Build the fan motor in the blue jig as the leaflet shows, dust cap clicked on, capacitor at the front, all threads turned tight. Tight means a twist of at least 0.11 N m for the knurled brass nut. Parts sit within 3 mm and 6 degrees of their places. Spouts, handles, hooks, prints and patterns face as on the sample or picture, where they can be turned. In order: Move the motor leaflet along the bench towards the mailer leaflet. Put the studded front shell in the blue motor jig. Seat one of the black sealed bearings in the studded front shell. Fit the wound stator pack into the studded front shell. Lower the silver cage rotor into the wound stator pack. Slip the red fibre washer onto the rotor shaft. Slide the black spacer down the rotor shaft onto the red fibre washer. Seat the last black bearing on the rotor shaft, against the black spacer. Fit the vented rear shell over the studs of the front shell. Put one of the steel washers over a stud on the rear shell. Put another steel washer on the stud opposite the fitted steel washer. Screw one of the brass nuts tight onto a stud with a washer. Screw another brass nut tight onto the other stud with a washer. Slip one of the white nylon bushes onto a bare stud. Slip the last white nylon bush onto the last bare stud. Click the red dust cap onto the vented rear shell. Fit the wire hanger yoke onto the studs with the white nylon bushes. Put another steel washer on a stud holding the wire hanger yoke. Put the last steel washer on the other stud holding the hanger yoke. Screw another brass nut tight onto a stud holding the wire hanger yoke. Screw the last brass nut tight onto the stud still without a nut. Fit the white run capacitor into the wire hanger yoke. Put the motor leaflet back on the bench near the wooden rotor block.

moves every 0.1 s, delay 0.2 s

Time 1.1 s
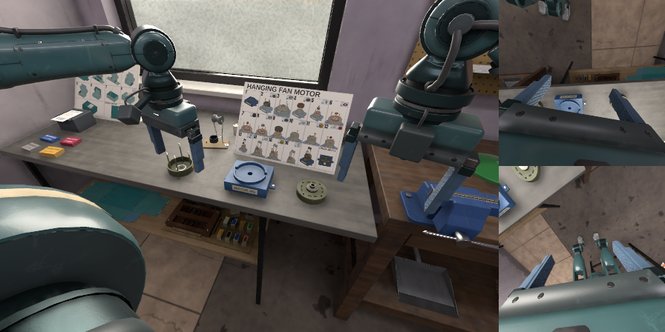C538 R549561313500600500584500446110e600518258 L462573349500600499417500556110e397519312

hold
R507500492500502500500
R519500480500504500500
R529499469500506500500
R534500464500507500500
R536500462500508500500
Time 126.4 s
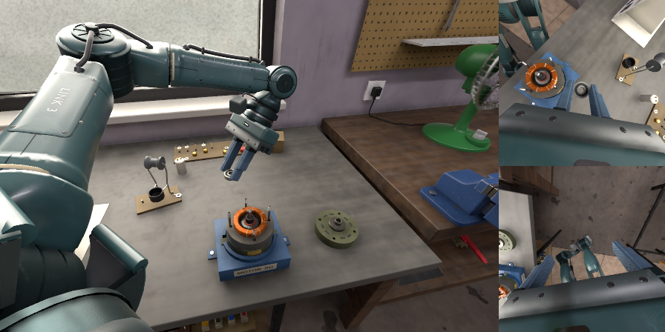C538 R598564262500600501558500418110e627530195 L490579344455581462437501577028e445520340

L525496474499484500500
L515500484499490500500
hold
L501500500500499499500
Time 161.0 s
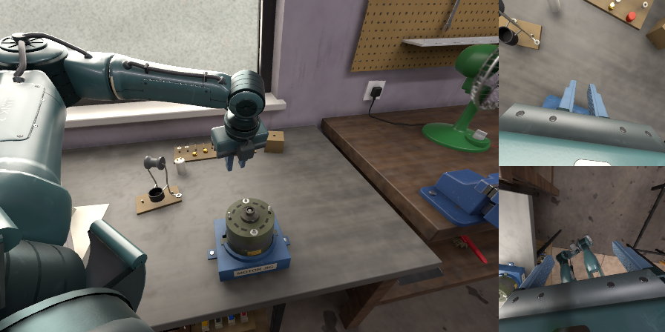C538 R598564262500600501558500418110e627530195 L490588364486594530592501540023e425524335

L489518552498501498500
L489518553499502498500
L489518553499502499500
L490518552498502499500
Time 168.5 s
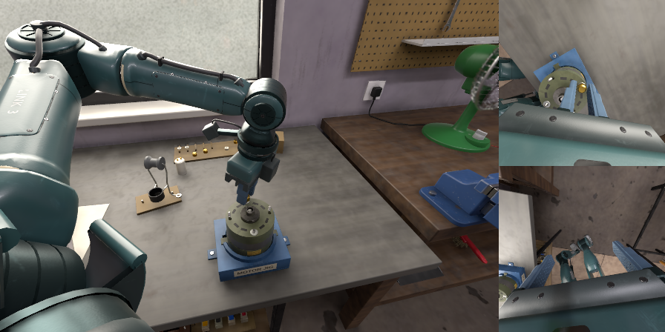C538 R598564262500600501558500418110e627530195 L497588336484599506540501591021e432520337

L501500500500442497500
L501500500501443497500e490499496
L500501499502443497500
L500500500503443498500
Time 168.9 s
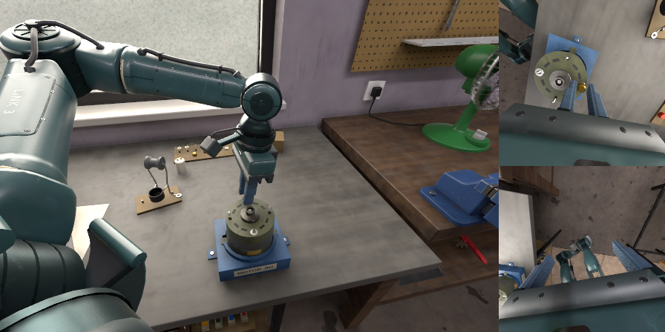C538 R598564262500600501558500418110e627530195 L498587335488599494460501592021e430520336

L500500500503442499500e490498495
L501500500503442499500
L501500500503443500500e493496496
L500500501503443500500
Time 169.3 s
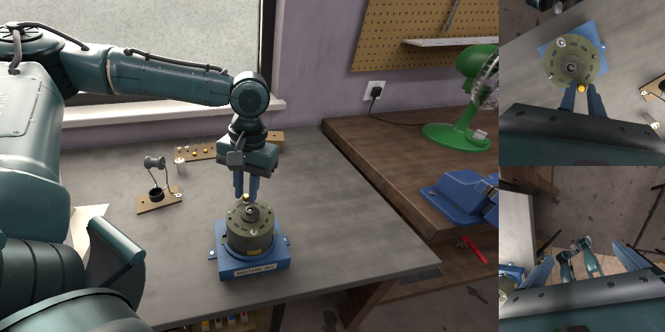C538 R598564262500600501558500418110e627530195 L498588335497600492406500533021e426520334

L500500501503442501500
L500500500502442501500
L501500500502443502500
L500500500502451502479
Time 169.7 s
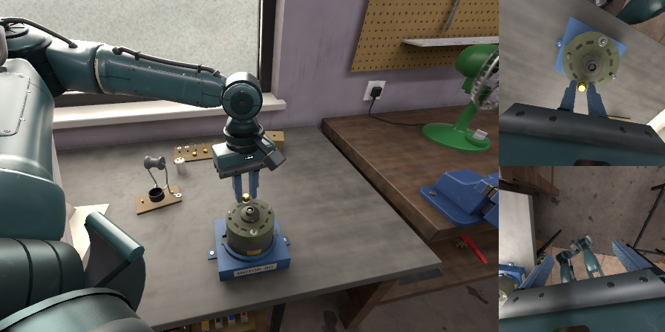C538 R598564262500600501558500418110e627530195 L498588336502600496412500453021e423519333

L500500500501489502500
L500500500500531501500
L500500500500555500500
L500500500500559499500e499506501
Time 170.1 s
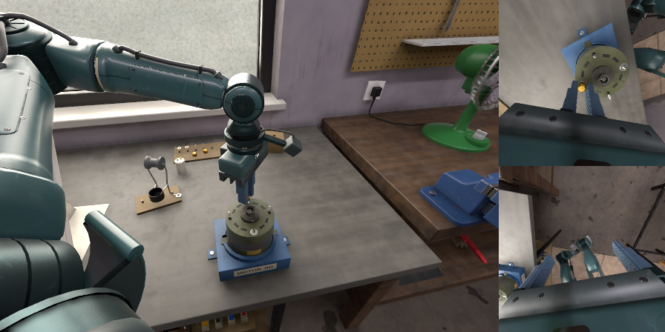C538 R598564262500600501558500418110e627530195 L498588336500600499451499413015e424518333

L500500500500559500500
L500500500500560500500
L500500500500560500500e498502500
L500500500500559500500
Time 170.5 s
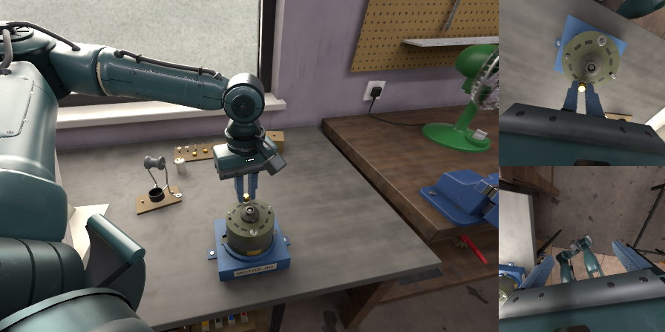C538 R598564262500600501558500418110e627530195 L498588335500600499403500476015e424521334

L500500500500560500500
L500500500500560500500e499504501
L500500500500561500500
L500499500500560500500
